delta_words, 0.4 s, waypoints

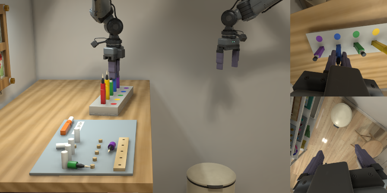R 366 297 1733, 0 100 0, 77 0 64, 94. L -132 329 1664, 0 100 0, -43 0 -90, 19. Base. Camera 437, 0 25 97, 100 0 0

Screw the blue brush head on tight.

R right 0 L right 0 cw 48 close 6 B500500500
